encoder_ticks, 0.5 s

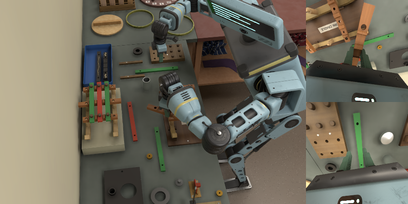R joints 100 59 -76 111 81 -92 44, 474 -306 79, 0 0 -100, -11 99 0, 33. L joints 115 36 -78 104 90 -101 38, 494 156 170, 0 1 -100, 50 86 0, 21. Torso joints 393. Base. Camera 661 1140 1459, -6 -63 -77, -99 12 -2
3187,2720,1188,3307,2971,997,2546,33,3351,2455,1164,3232,3070,899,2476,21,393,0,0,2048

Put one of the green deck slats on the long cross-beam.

3165,2725,1163,3332,2947,1029,2644,33,3286,2376,1131,3404,3022,933,3052,0,394,0,0,2048
